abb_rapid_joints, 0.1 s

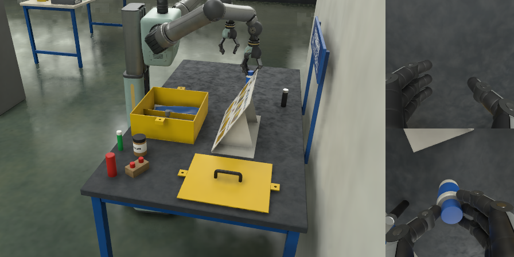R joints 125 21 -121 93 -72 32 -1, 561 -128 202, 0 -1 -100, -94 35 0, 28, tips 0 -21 145, 23 18 146, 0 25 147, -23 18 146. L joints 135 46 -120 127 -75 26 -18, 427 224 201, 1 -1 -100, 100 -8 1, 52, tips 0 36 145, 23 -34 147, 0 -34 147, -23 -34 146. Torso joints 668. Base. Camera 465 -2038 912, -10 86 -49, 99 12 1
T_ROB_R: MoveAbsJ [125.4,20.5,-120.9,93.0,-71.5,31.5,-1.1], vmax, fine, tool0;
T_ROB_R: g_MoveTo 28.3;
T_ROB_R: Set_thumb [0.0,-21.3,144.8];
T_ROB_R: Set_index [23.0,18.3,146.0];
T_ROB_R: Set_middle [0.0,24.7,147.5];
T_ROB_R: Set_ring [-23.0,18.5,146.1];
T_ROB_L: MoveAbsJ [134.7,46.3,-119.6,127.3,-75.1,25.6,-17.7], vmax, fine, tool0;
T_ROB_L: g_MoveTo 52.2;
T_ROB_L: Set_thumb [0.0,35.9,145.0];
T_ROB_L: Set_index [23.0,-34.1,146.6];
T_ROB_L: Set_middle [0.0,-34.0,146.7];
T_ROB_L: Set_ring [-23.0,-33.6,146.4];
Set_torso [667.5];
Set_base [0.0,0.0,0.0];

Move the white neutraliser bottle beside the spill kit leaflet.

T_ROB_R: MoveAbsJ [130.5,26.6,-120.7,103.9,-71.9,32.1,0.6], vmax, fine, tool0;
T_ROB_R: g_MoveTo 13.5;
T_ROB_R: Set_thumb [0.0,-19.8,143.8];
T_ROB_R: Set_index [23.0,18.0,146.1];
T_ROB_R: Set_middle [0.0,20.8,146.5];
T_ROB_R: Set_ring [-23.0,19.0,146.1];
T_ROB_L: MoveAbsJ [134.8,46.2,-119.5,127.3,-75.2,25.8,-17.7], vmax, fine, tool0;
T_ROB_L: g_MoveTo 51.6;
T_ROB_L: Set_thumb [0.0,35.5,145.0];
T_ROB_L: Set_index [23.0,-33.7,146.5];
T_ROB_L: Set_middle [0.0,-33.7,146.7];
T_ROB_L: Set_ring [-23.0,-33.6,146.3];
Set_torso [665.8];
Set_base [0.0,0.1,0.0];
